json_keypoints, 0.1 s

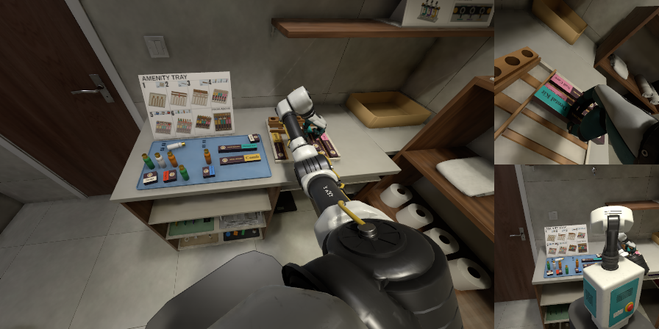R 449 -644 80, -2 -3 -100, -45 -89 3, 26, tips 16 28 124, 21 70 126, 3 69 129, -10 40 66, -21 39 60. Base. Head -32 47. Camera 82 -47 579, 55 -36 -76, -52 -85 2
{"arm": {"points": [450.5, -640.6, 200.2, 459.1, -623.5, 79.5, 438.3, -664.9, 81.1], "thumb": [15.9, 27.9, 124.5], "index": [21.5, 69.7, 126.5], "middle": [3.1, 68.8, 128.6], "ring": [-9.8, 40.1, 66.1], "little": [-21.3, 39.0, 59.9]}, "base": [0.0, 0.0, 0.000], "head": [-0.551, 0.815]}

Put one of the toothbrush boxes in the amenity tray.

{"arm": {"points": [452.2, -640.9, 187.1, 455.1, -629.0, 66.6, 442.0, -657.7, 67.6], "thumb": [15.8, 32.5, 123.5], "index": [21.4, 67.6, 125.9], "middle": [3.4, 66.4, 127.8], "ring": [-9.8, 40.1, 65.3], "little": [-21.0, 39.1, 60.0]}}
